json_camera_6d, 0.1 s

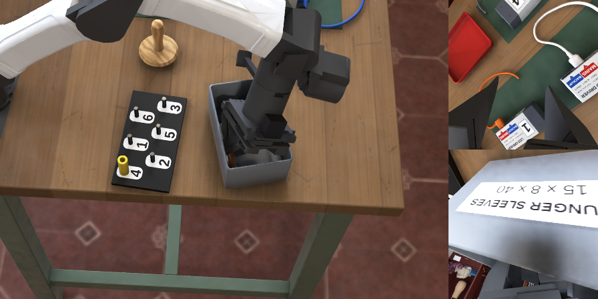R 11 -1 1161, -30 81 50, 89 5 45, 18. L -40 -627 1400, 44 54 72, -79 62 2, 75. Camera 1866, 5 -47 -88
{"right": {"position": [0.011, -0.001, 1.161], "rotation": [-0.344, -0.582, 0.737, 0.890, 0.047, 0.453], "gripper": 0.018}, "left": {"position": [-0.040, -0.627, 1.400], "rotation": [0.433, 0.574, -0.695, -0.788, 0.616, 0.018], "gripper": 0.075}}

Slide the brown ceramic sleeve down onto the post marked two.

{"right": {"position": [0.010, -0.001, 1.162], "rotation": [-0.341, -0.578, 0.741, 0.897, 0.036, 0.441], "gripper": 0.018}, "left": {"position": [-0.040, -0.627, 1.400], "rotation": [0.432, 0.574, -0.695, -0.788, 0.615, 0.018], "gripper": 0.075}}
